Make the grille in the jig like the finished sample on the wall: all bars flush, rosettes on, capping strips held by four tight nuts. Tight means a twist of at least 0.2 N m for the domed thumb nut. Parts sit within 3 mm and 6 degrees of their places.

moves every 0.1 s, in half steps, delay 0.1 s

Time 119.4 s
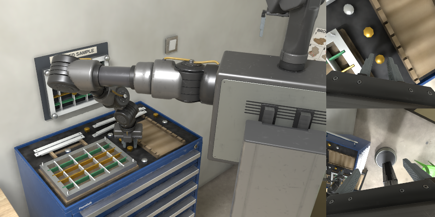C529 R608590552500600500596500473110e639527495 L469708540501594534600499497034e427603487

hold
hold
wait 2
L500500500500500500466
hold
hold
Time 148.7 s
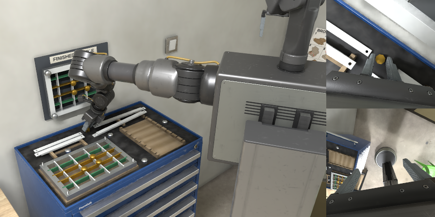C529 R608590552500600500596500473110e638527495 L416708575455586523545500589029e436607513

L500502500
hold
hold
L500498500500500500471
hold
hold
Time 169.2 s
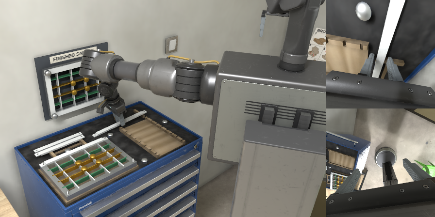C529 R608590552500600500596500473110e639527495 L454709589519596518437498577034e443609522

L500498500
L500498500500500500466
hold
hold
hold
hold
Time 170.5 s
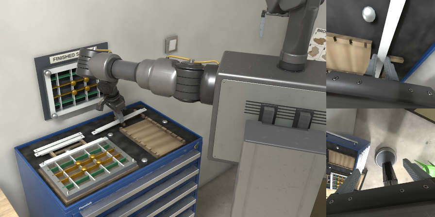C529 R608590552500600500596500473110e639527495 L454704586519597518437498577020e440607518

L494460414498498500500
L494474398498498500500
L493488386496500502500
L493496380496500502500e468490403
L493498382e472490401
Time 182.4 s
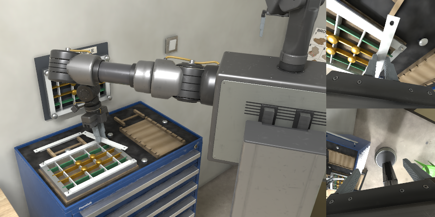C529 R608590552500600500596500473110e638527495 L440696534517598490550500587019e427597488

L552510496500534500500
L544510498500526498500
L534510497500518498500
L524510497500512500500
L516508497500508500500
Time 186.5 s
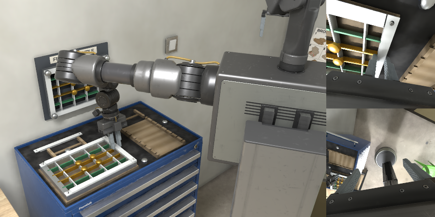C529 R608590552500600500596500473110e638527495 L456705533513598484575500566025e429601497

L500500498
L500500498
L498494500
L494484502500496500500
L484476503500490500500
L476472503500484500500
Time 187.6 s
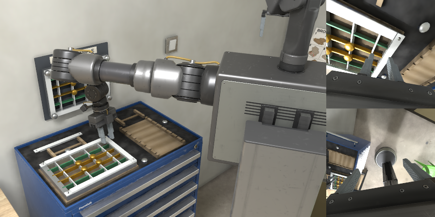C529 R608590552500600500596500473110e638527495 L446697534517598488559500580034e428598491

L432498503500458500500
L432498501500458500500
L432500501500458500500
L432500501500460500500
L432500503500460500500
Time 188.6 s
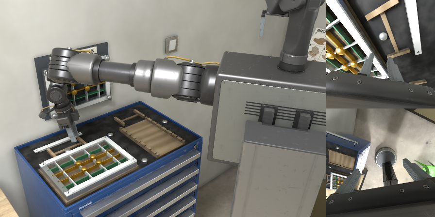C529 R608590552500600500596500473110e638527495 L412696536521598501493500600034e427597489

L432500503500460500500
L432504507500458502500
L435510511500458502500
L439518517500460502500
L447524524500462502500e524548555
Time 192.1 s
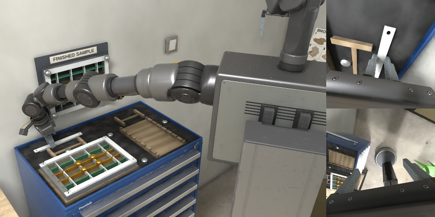C529 R608590552500600500596500473110e639527495 L384712546516598514435500576020e440627510

hold
L500496500
L500488500500496500500
L498476498500492500500
L498462494500488500500
L501450488500482500500
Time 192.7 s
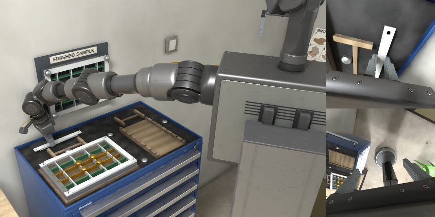C529 R608590552500600500596500473110e639527495 L384710545515598514432500573019e439625511

L505446476500474498500e460414452
L507446466500470498500
L512450456500464500500
L518460453500462500500e468396409
L526476443502458498500
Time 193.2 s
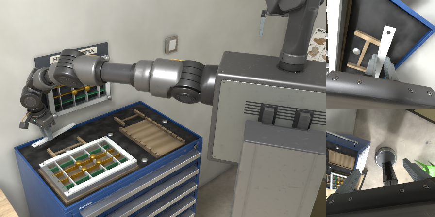C529 R608590552500600500596500473110e639527495 L385698538511598517416500554019e429602496

L529488439502458498500
L529496433500458500500
L529498433500460500500
L529500431500460498500
L527498431500460498500
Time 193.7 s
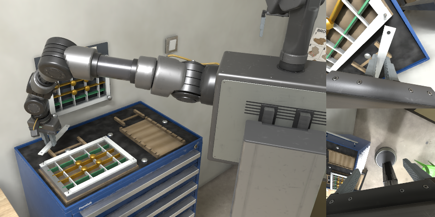C529 R608590552500600500596500473110e639527495 L392696523504598521402499522019e426587477

L527498433500460500500
L527498433500458500500
L529498433500460498500
L529498433500460498500
L529498431500460500500
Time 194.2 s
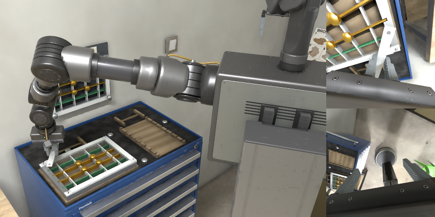C529 R608590552500600500596500473110e639527495 L399696507497598521401500487019e427581460

L527498431500460500500
L527500431500460500500
L527502433500460498500
L529504435500460500500
L527508439500464500500
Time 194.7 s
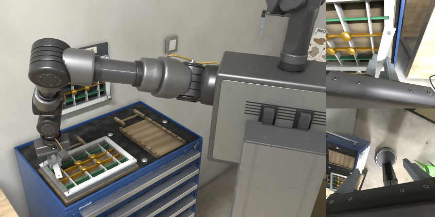C529 R608590552500600500596500473110e639527495 L405696491491598519410500456019e430578445

L522510445500470500500
L518512455500476498500
L513512469500484500500
L509510478500490500500
L504506490
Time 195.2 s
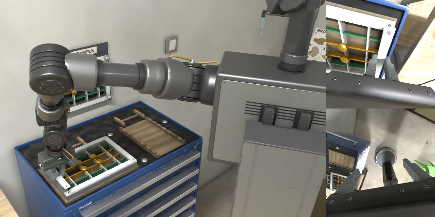C529 R608590552500600500596500473110e639527495 L410699479487598516424500435019e433578436

hold
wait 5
L500500498
L500500496500500502500
L500504496
L502508498
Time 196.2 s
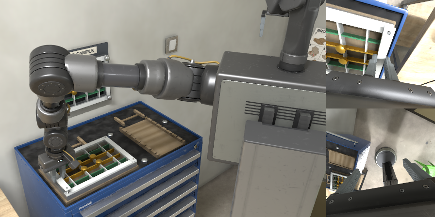C529 R608590552500600500596500473110e639527495 L410700478486598516424500435019e433579435

L502510500
L500510500
L498512500
L498512500
L500508500
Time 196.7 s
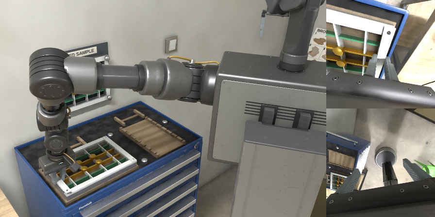C529 R608590552500600500596500473110e639527495 L410702478486598516424500435019e433581436

L500504500
hold
L502500496
L504500496
hold
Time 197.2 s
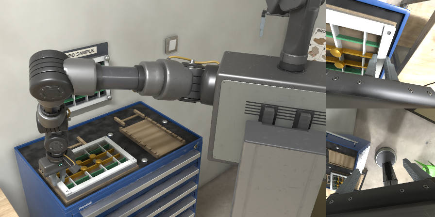C529 R608590552500600500596500473110e639527495 L410704477486598516424500435019e432582436

hold
L500502500
L500504502
L500508502
L500510500
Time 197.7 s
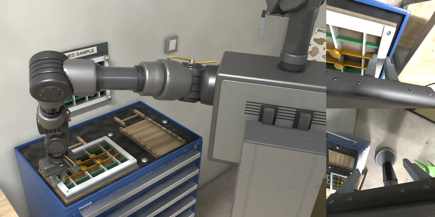C529 R608590552500600500596500473110e639527495 L410705477486598516424500435019e432583436

hold
L500510500
L500500500
hold
hold
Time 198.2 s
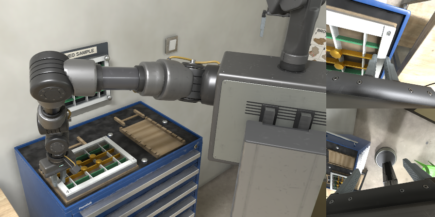C529 R608590552500600500596500473110e639527495 L411705477486598516424500435019e432583436

hold
hold
hold
L500502500500500500515
hold
hold
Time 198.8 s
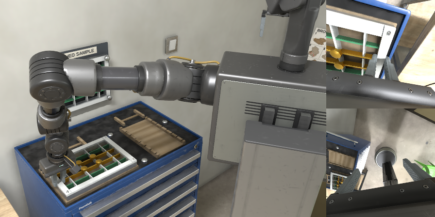C529 R608590552500600500596500473110e639527495 L410705478486598516424500435019e432583436

hold
L500500500
hold
L502494498
L506482498500502500500
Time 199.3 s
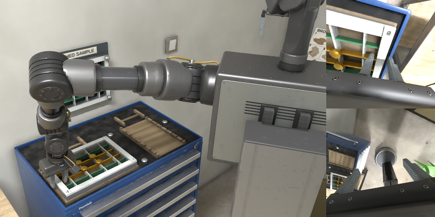C529 R608590552500600500596500473110e639527495 L410705478486598516424500435034e432583436

L514470499498504500500
L528462505498506498500
L541460514498510498500
L557460524496514498500
L571464533496516498500
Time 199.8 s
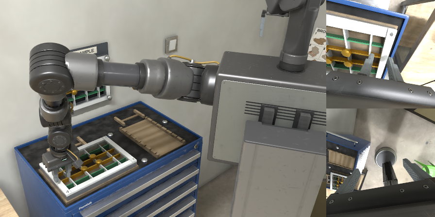C529 R608590552500600500596500473110e639527495 L415698478487598516422500438034e434576436

L582476543494520496500
L590488552494522496500
L594498558494522496500
L594500556494522496500
L596502556494522496500
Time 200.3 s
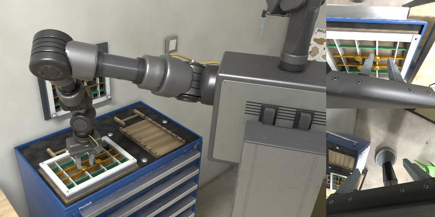C529 R608590552500600500596500473110e639527495 L433692488492599513413499450034e432572446

L596500556492522496500e478532585
L594500556492522498500
L594500556494522498500
L594502554494522498500
L594504556492522498500
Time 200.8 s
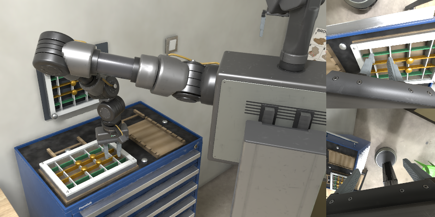C529 R608590552500600500596500473110e639527495 L458693503497600508405499469034e427580468

L592508554492522498500
L584516550494520498500
L570528541494518500500
L557536532494516500500
L541540524496514500500
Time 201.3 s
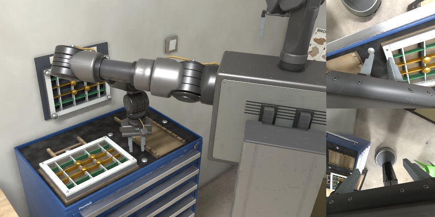C529 R608590552500600500596500473110e639527495 L479696516500600503401500487034e429598495

L525538513498510500500
L512532504498506500500
L504522500
L500510500
hold
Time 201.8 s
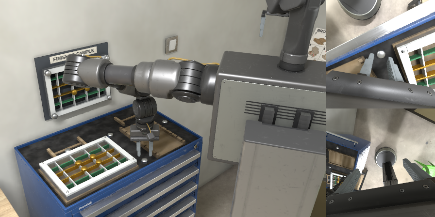C529 R608590552500600500596500473110e639527495 L485704520500600500400500494034e433608505

L500500500
hold
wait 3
L500506500
L500512500
L500520498500502500500
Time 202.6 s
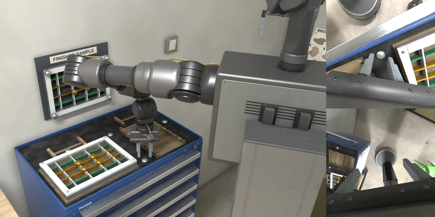C529 R608590552500600500596500473110e639527495 L485705520500600500400500494034e433608505

L500522500
L500524500
L500524500
L500520500
L500514498
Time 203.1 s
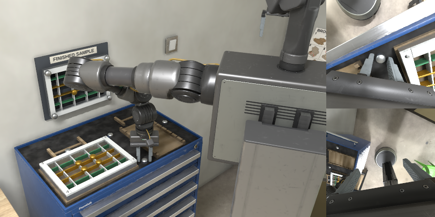C529 R608590552500600500596500473110e639527495 L485711520500600500400500495034e433611506

hold
hold
hold
L502500500500500500466
hold
hold
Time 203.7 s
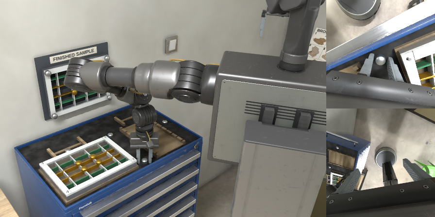C529 R608590552500600500596500473110e639527495 L485713519500600500400500495029e434612506

hold
L500496500
L500486500
L498470500500498500500
L494454496500494500500
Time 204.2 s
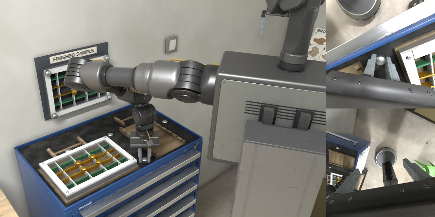C529 R608590552500600500596500473110e639527495 L485711519500600500400500495024e434611506

L490440490500492500500
L479434479500490500500
L465436471500488500500
L450448458500486500500
L438462445500484500500e478424407
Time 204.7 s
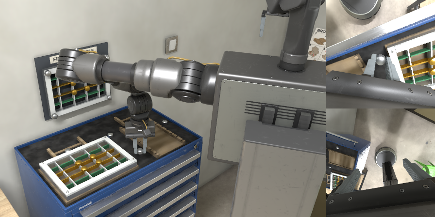C529 R608590552500600500596500473110e639527495 L480696515500600500401500487024e430601498

L429478435498482500500e482422393
L423490431500482500500
L417496428500482500500
L415498428500482500500
L415498426500482500500
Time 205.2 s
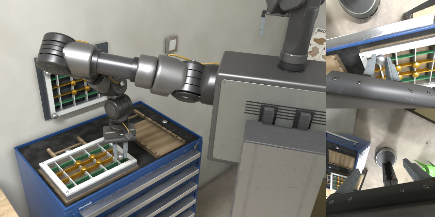C529 R608590552500600500596500473110e639527495 L461693499500600500404500472024e427582473

L417498428500484500500e518456405
L417498428500484500500e520466409
L419500429500482500500
L419500427500482500500
L419504429500482500500
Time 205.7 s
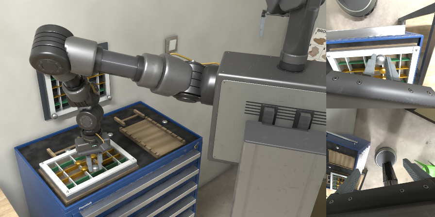C529 R608590552500600500596500473110e639527495 L441693481500600500409500458024e431571450

L427510437500484500500
L436518445500486500500
L448522454500490502500
L459522466500492502500
L475520479
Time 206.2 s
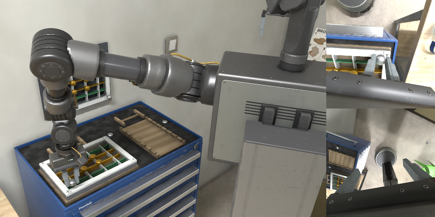C529 R608590552500600500596500473110e639527495 L425696467500600500415500448024e434570440

L486518489498496500500
L494512496
hold
hold
hold
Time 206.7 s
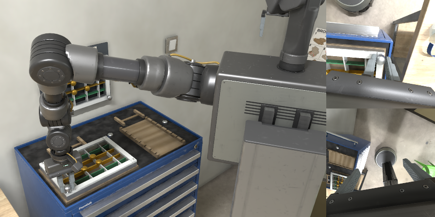C529 R608590552500600500596500473110e639527495 L422700465500600499416500446024e433573440

L502498498
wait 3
L500500500502500500500
L500502500502500502500
L500504498502500502500
L500508500502500502500e500512490
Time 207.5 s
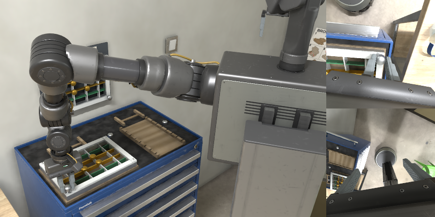C529 R608590552500600500596500473110e639527495 L422700464500600500416500446024e433573439

L500510500
L500512500
L500510500
hold
L500500500
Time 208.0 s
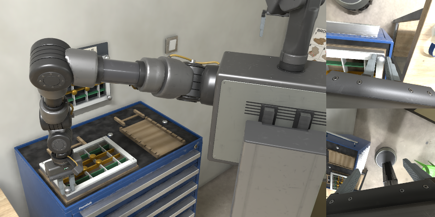C529 R608590552500600500596500473110e639527495 L422702464499600501416500446024e433576438

hold
hold
hold
hold
hold
L502500498500544500500
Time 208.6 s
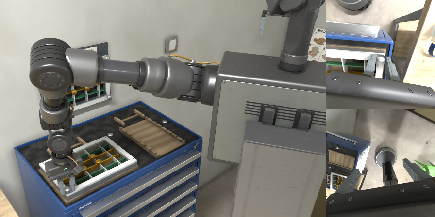C529 R608590552500600500596500473110e639527495 L422702464499600501416500446024e433576438

L502500498498588500500
L502500498498614500500
L502500498498614502500
L502500498498616502500
L502500498498618502500
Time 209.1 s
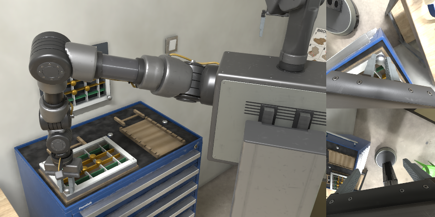C529 R608590552500600500596500473110e639527495 L422702464499600501402499519024e432573443

L504498498498616502500e497492528
L504498498498616502500
L504498498498616502500
L504498498498616502500
L504498498496616502500
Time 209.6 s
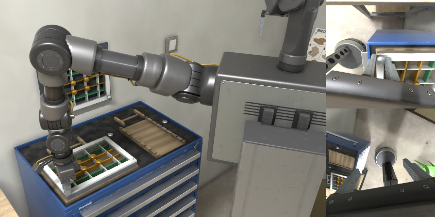C529 R608590552500600500596500473110e638528495 L421702465499600501462498592024e431571451

L504498496496616502500e497496528
L504498496496616500500
L504498496498616500500
L504498496496616500500
L504498496496618502500
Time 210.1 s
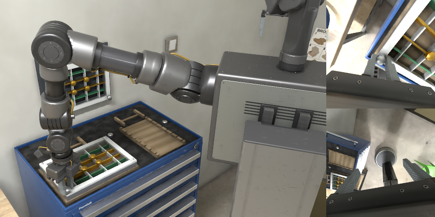C529 R608590552500600500596500473110e638527495 L421702465498600502556500583024e430569458

L504498494496618502500e499498526
L504498494498616502500
L504498494498616502500
L502498494496616502500
L502498494496618502500
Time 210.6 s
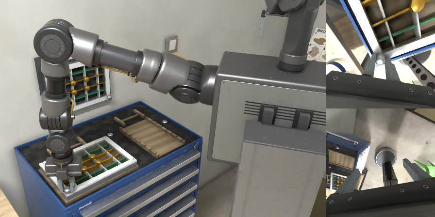C529 R608590552500600500596500473110e638527495 L422702465499600502600501509024e430569464

L502498494496618502500e499502524
L502498494498616502500
L502498494498610502500
L500498494498572502500
L500498496498532502500
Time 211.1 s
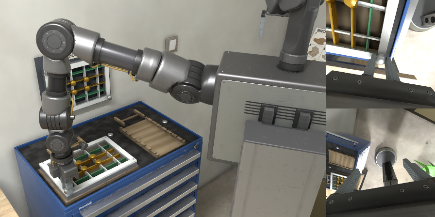C529 R608590552500600500596500473110e639527495 L422702465499600502557502418024e430570471

hold
hold
hold
L500498496500498500510
L500498496500498500507
hold
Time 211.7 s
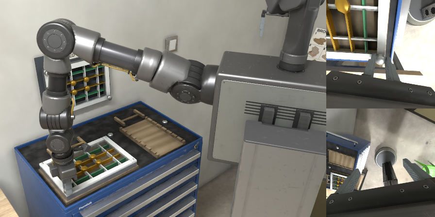C529 R608590552500600500596500473110e639527495 L422702465499600501551502414027e430570472

hold
L500500500500476500500
L500500500500434500500e501498482
L500500500502398500500
L502500498502384498500
